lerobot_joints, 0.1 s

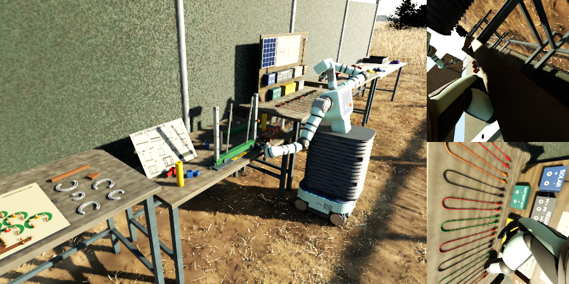R joints 103 141 -65 127 117 -93 3, 352 -536 350, -3 -72 -69, 89 30 -35, 15, tips 14 20 90, 14 59 92, 6 36 62. L joints 21 26 69 69 146 -133 -128, 434 539 32, 100 -7 1, 7 100 0, 14, tips 13 -24 105, 21 -50 106, 6 -52 105. Torso joints 124. Base. Camera -501 2184 883, 59 -70 -41, -77 -64 -2
{"right_j1.pos": 103.2, "right_j2.pos": 140.6, "right_j3.pos": -65.2, "right_j4.pos": 126.7, "right_j5.pos": 117.5, "right_j6.pos": -92.9, "right_j7.pos": 3.0, "right_grip.pos": 18, "right_thumb_x.pos": 14.0, "right_thumb_y.pos": 20.2, "right_thumb_z.pos": 90.2, "right_index_x.pos": 14.3, "right_index_y.pos": 58.6, "right_index_z.pos": 92.0, "right_middle_x.pos": 5.5, "right_middle_y.pos": 36.1, "right_middle_z.pos": 62.0, "left_j1.pos": 20.6, "left_j2.pos": 25.6, "left_j3.pos": 68.8, "left_j4.pos": 68.8, "left_j5.pos": 146.4, "left_j6.pos": -133.5, "left_j7.pos": -128.0, "left_grip.pos": 17, "left_thumb_x.pos": 13.3, "left_thumb_y.pos": -24.4, "left_thumb_z.pos": 104.7, "left_index_x.pos": 21.0, "left_index_y.pos": -50.4, "left_index_z.pos": 105.8, "left_middle_x.pos": 5.7, "left_middle_y.pos": -51.7, "left_middle_z.pos": 105.0, "t1.pos": 124.5, "forward.pos": 0.0, "left.pos": 0.0, "turn_left.pos": 0.0}

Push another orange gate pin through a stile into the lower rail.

{"right_j1.pos": 103.2, "right_j2.pos": 140.6, "right_j3.pos": -65.3, "right_j4.pos": 126.7, "right_j5.pos": 117.5, "right_j6.pos": -92.9, "right_j7.pos": 3.0, "right_grip.pos": 18, "right_thumb_x.pos": 14.0, "right_thumb_y.pos": 20.1, "right_thumb_z.pos": 90.2, "right_index_x.pos": 14.9, "right_index_y.pos": 58.7, "right_index_z.pos": 91.3, "right_middle_x.pos": 5.5, "right_middle_y.pos": 36.2, "right_middle_z.pos": 62.2, "left_j1.pos": 20.6, "left_j2.pos": 25.6, "left_j3.pos": 68.8, "left_j4.pos": 68.8, "left_j5.pos": 146.5, "left_j6.pos": -133.5, "left_j7.pos": -128.0, "left_grip.pos": 20, "left_thumb_x.pos": 13.2, "left_thumb_y.pos": -24.0, "left_thumb_z.pos": 104.7, "left_index_x.pos": 21.0, "left_index_y.pos": -52.4, "left_index_z.pos": 105.8, "left_middle_x.pos": 5.7, "left_middle_y.pos": -53.7, "left_middle_z.pos": 105.0, "t1.pos": 124.5, "forward.pos": 0.0, "left.pos": -0.1, "turn_left.pos": 0.0}
